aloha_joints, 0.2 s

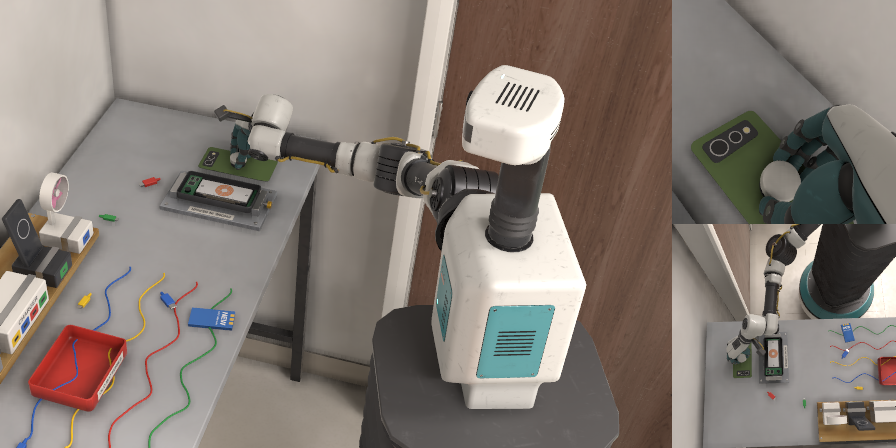R joints 11 59 62 28 -57 73, 394 -762 884, 23 3 -97, 13 -99 0, 31, tips 16 24 124, 21 70 125, 4 71 126, -12 64 122, -28 66 109. Torso joints 357. Base. Camera 378 1009 2230, -9 -75 -65, -100 6 7
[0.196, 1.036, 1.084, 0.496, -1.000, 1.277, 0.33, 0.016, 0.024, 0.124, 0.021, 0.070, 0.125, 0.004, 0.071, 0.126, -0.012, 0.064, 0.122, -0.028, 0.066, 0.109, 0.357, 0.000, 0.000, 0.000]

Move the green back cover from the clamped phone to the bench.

[0.200, 1.031, 1.078, 0.489, -0.999, 1.276, 0.37, 0.016, 0.021, 0.124, 0.021, 0.073, 0.125, 0.004, 0.074, 0.126, -0.012, 0.068, 0.122, -0.028, 0.070, 0.109, 0.357, 0.000, 0.000, 0.000]
